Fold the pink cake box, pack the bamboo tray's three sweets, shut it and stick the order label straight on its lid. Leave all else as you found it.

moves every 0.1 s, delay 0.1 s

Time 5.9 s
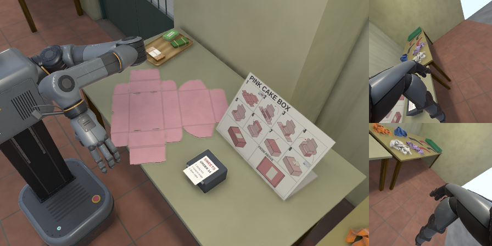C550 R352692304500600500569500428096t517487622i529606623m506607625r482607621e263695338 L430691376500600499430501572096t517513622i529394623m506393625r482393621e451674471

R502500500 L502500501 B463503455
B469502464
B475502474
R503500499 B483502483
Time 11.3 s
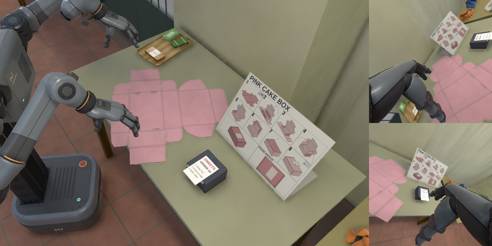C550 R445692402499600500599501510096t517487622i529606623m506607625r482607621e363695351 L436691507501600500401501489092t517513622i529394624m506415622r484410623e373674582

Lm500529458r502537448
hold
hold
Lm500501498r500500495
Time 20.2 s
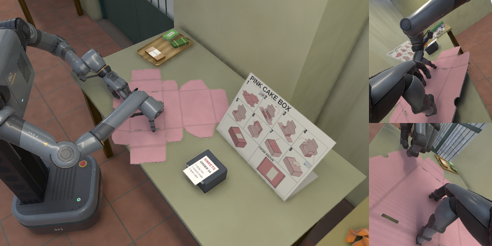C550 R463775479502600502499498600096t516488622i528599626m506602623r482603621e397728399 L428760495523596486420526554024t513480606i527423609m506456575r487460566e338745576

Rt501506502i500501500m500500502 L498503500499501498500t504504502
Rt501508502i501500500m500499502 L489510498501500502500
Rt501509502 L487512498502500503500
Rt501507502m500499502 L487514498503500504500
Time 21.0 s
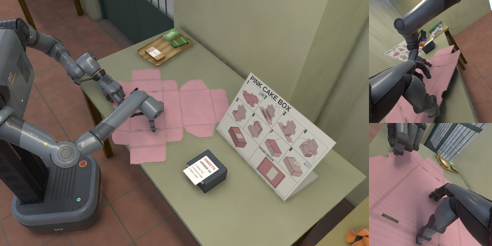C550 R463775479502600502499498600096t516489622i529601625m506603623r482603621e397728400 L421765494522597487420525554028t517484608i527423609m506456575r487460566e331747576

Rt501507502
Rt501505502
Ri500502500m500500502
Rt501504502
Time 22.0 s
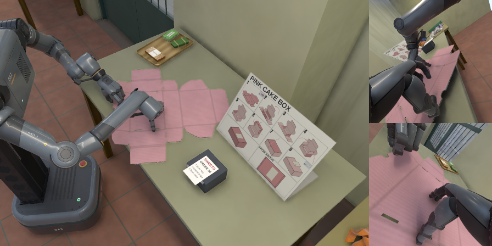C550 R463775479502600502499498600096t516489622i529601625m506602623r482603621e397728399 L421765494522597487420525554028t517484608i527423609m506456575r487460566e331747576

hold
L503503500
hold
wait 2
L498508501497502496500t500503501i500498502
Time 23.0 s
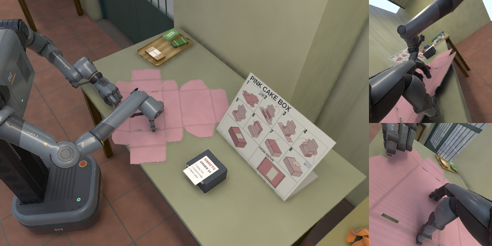C550 R463775479502600502499498600096t516489622i529601625m506602623r482603621e397728400 L418769495533591476427541555032t517486609i527421610m506456575r487460566e320747577

L505511504492502490500
L514508504495501494500
L521503504498501498500
L521493506500502500500
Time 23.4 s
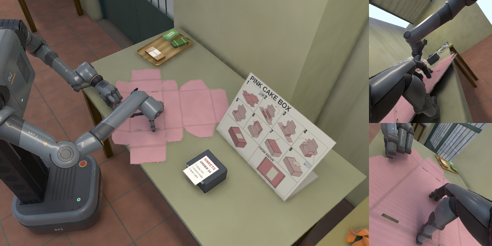C550 R463775479502600502499498600096t516489622i529601625m506603623r482603621e397728400 L420772496543584467435554553032t518487609i527421610m506456575r487460566e312746576

L517483509500504501500
L517480513501505503500
L520483517503505504500t499499500
L523487519505506505500t498499500
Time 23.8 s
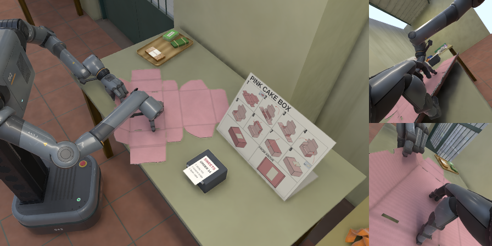C550 R463775479502600502499498600096t516489622i529601625m506603623r482603621e397728400 L426766499540585466437553556032t519487610i527421610m506456575r487460566e322739584

L525491520506506506500t497499499
L527494521506506506500t496499499
L528497521506506506500t495499499
L530502520507505506500t495498499
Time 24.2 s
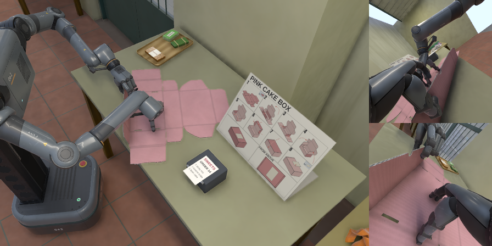C550 R463775479502600502499498600096t516489622i529601625m506603623r482603621e397728399 L434761506531590469438544565032t520487609i527421610m506456575r487460566e338719594

L532506516508503507500t495498499
L533513511508497508500t495499499
L531518507508491508500
L526520505507489507500
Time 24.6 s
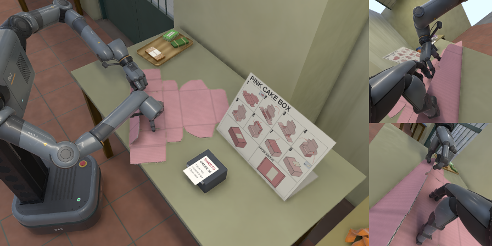C550 R463775479502600502499498600096t516489622i529601625m506603623r482603621e397728400 L447764513520596480434529569031t517486608i527421610m506456575r487460566e351708594

L520517504505491504500t497500501
L509509502501499500500
R497525498 L498501500498506498500t495499501
L492496499496507496500
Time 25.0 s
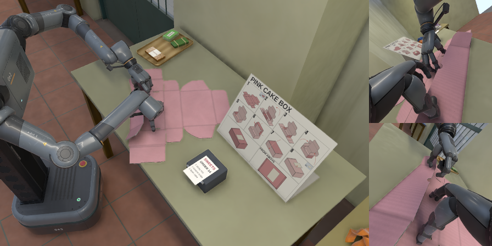C550 R463775479503600502500498600096t516489622i529602625m506603623r482603621e397728400 L451766514518597486427522564031t518486608i527421610m506456575r487460566e355713591

L488493499495505495500
L487493499495502496500
L486495499495500497500t500501501
L485497499496498497500t501501501
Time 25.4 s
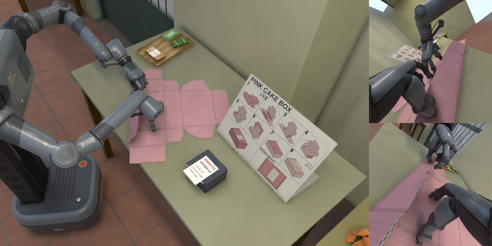C550 R463775479502600502500498600096t516489622i529602625m506603623r482603621e397728399 L444762513524595479433532567030t514485609i527421610m506456575r487460566e350710594

L485499500497497497500t502501501
L486502499497496498500t502501500
L486504499498496499500
L486506498499497500500t501500500
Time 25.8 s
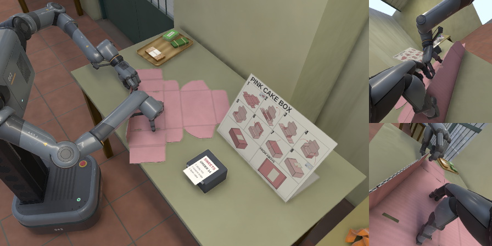C550 R463775479502600502500498600096t516489622i529602625m506603623r482603621e397728400 L437761513529593476431538562032t516487610i527421610m506456575r487460566e340714596

L488506499500497500500t501500500
L494505500
L500503500500499501500
hold
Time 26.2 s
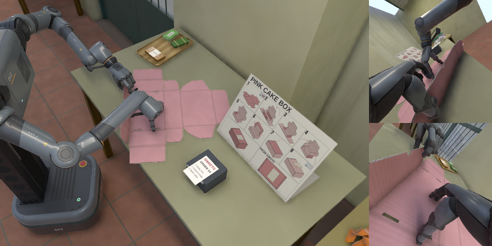C550 R463775479502600502500498600096t516489622i529602625m506603623r482603621e397728400 L432762513531592477429538559032t517487610i527421610m506456575r487460566e333718596

hold
hold
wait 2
L499511520500494501500
L494519539500488501500
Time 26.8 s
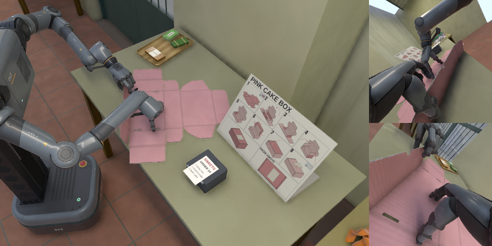C550 R463775479502600502500498600096t516489622i529602625m506603623r482603621e397728400 L432762513531593477428538558032t517487610i527421610m506456575r487460566e333719596

L492522546499486500500
R497524496 L493521543500486500500
L497514527500491500500
hold
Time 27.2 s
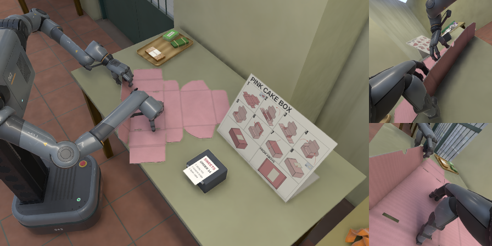C550 R463775479502600502500498600096t516489622i529602625m506603623r482603621e397728399 L427770532534593483418538543032t517487610i527421610m506456575r487460566e317721595

hold
L503503500
hold
R496524496496498503500
R495524496496497503500
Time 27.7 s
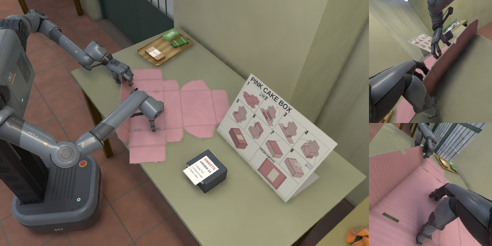C550 R463775479502600502500498600096t516489622i529602625m506603623r482603621e397728399 L427771533535592484418538542032t517487610i527421610m506456575r487460566e315722594

R493524496496496503500
R491524496496496503500
R491524496496496503500
R491524497496495503500
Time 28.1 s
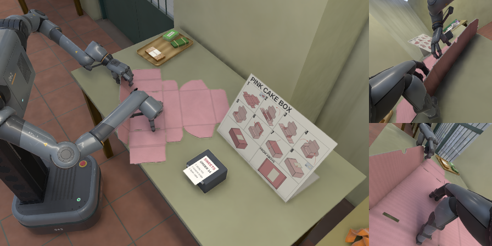C550 R463775479503600502497498600096t516489622i529602625m506604623r482603621e397728399 L428771533535592484418538542032t517487610i527421610m506456575r487460566e315722594

hold
hold
R495524497496498504500
hold
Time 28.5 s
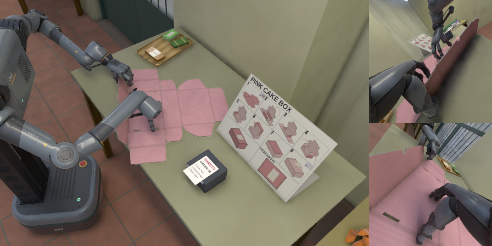C550 R462775479503600502495498600096t516489622i529602625m506604623r482603621e396728399 L428771533535592484418538542032t517487610i527421610m506456575r487460566e315722594

hold
L504501501
L507501501
L516499504500496501500
L526496507500492501500
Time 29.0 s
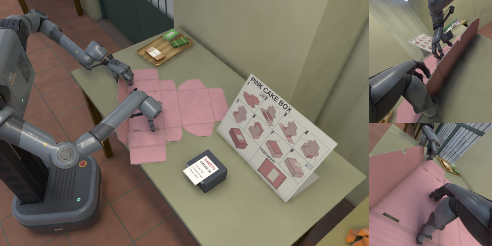C550 R462775479503600502495498600096t516489622i529602625m506604623r482603621e397728399 L428771533535592484418538542032t517487610i527421610m506456575r487460566e316722595

L530493503501491501500
L529492498501491502500t500499499
L528492492501491504500
L526493487502491506500
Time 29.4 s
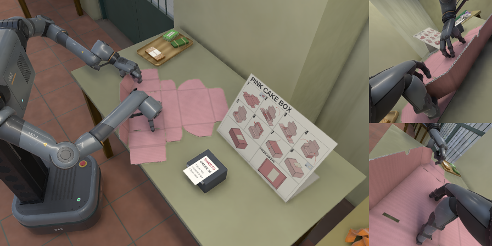C550 R462775479503600502495498600096t516489622i529602625m506604623r482603621e396728399 L438768535535593488413537533032t517487610i527421610m506456575r487460566e324729591

L522494482502490506500
L518497479502491506500
L513500476501493507500
L509502474501494507500
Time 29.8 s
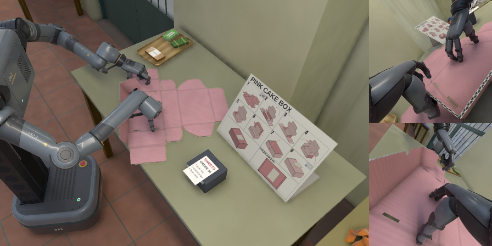C550 R462775479503600502495498600096t516489622i529602625m506604623r482603621e396728399 L448765527528596495406528519031t517486609i527421610m506456575r487460566e338736584

L503505472501496507500e524507485
L498508472501499507500
L493510475501500506500
L489512478501500506500
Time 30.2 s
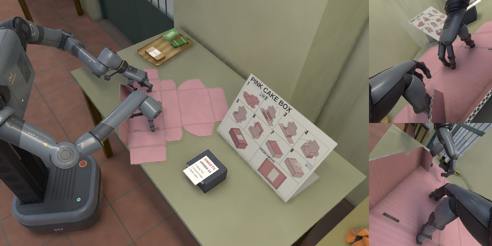C550 R462775479503600502495498600096t516489622i529602625m506604623r482603621e397728399 L448766516518598498403518513031t517486609i527421610m506456575r487460566e348740578

L487513482501500506500
L488512488501500505500t501501501
L493508494
L500503499
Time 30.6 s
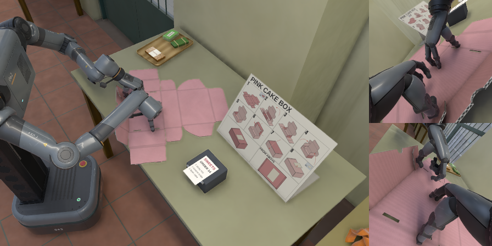C550 R462775479503600502495498600096t516489622i529602625m506604623r482603621e397728399 L442770508510599500401510514031t517486609i527421610m506456575r487460566e350742574

L511496507499500498500
L520491515499500495500
L520490522499500494500
L516492526499500494500
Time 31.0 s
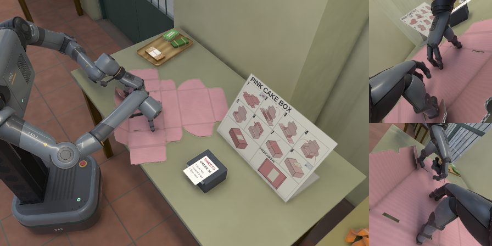C550 R462775479503600502495498600096t516489622i529602625m506604623r482603621e397728399 L444769509512599499402512514031t518486610i527421610m506456575r487460566e350742575

L510494529499500493500
L505496530499502493500
L499499530499505494500
L495501529499508495500e473481523
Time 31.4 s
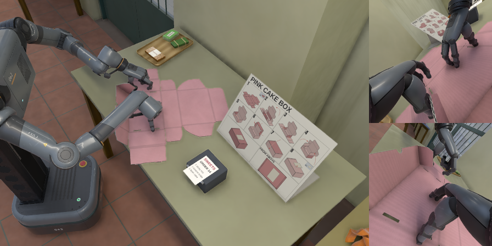C550 R462775479503600502495498600096t516489622i529602625m506604623r482603621e397728399 L449765522523597497404523515032t518486610i527421610m506456575r487460566e344738581

L494499529499513498500e479467528
L495496530500517501500e488453530
L496493531501518503500
L496493529501517503500
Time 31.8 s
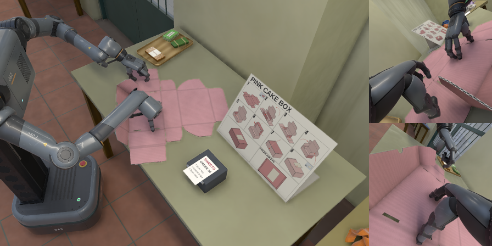C550 R462775479503600502495498600096t516489622i529602625m506604623r482603621e397728399 L446763533527596493409528529032t518487610i527421610m506456575r487460566e335724593

L498495518500510502500
L501499507
hold
hold
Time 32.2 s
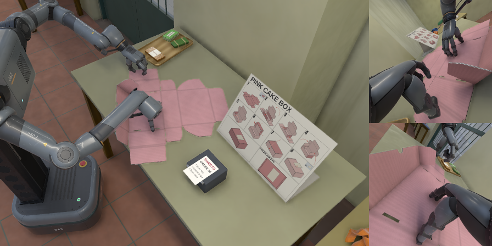C550 R462775479503600502495498600096t516489622i529602625m506604623r482603621e397728399 L444760543523597489415525547032t518487610i527421610m506456575r487460566e334708599

hold
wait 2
L518506502501507502500t500499500i500502500
L533508503502515503500t500494500i500506499m500500498r500500499
L540508503502517502500t500498500i500502500m500501500r500500501
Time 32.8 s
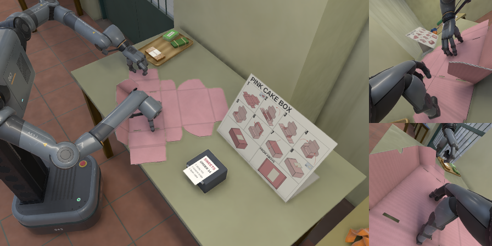C550 R461775479503600502495498600096t516489622i529602625m506604623r482603621e397728399 L446761543521597489417524550031t518486610i527421610m506456575r487460566e337708598

L538508503502517502500t500494499i500505499m500500498r500500498
L537508504503518503500t499501498i500498499m500500501r500500501
L537508504503518503500
L537509503502517502500t500503499r500500501
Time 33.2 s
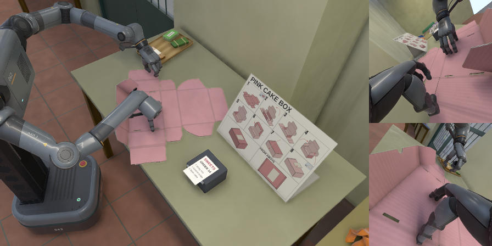C550 R461775479503600502495498600096t516489622i529602625m506603623r482603621e396728399 L462764545514598488432519571024t517482609i526426609m506456574r487460566e356711591

L535510503502516502500
L531516502503513502500
L525523500504509502500
L514527501503504501500
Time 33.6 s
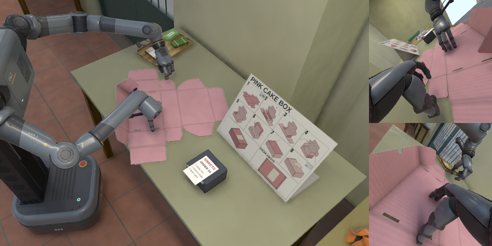C550 R461775479502600502495498600096t516489622i529602625m506603623r482603621e396728399 L474766545508599487450516585028t517484608i527423609m506456575r487460567e376714576

L506525502
L502517503
hold
L503503501500500501500
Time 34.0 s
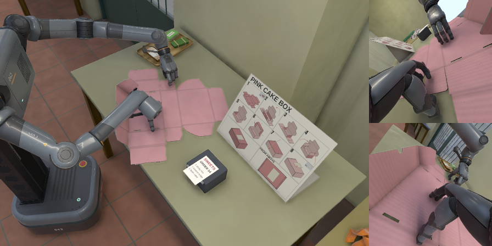C550 R461775479502600502495498600096t516489622i529602625m506603623r482603621e396728399 L478776545507599489455512588028t517484608i527423609m506456575r487460567e381716568

hold
hold
hold
L502503500
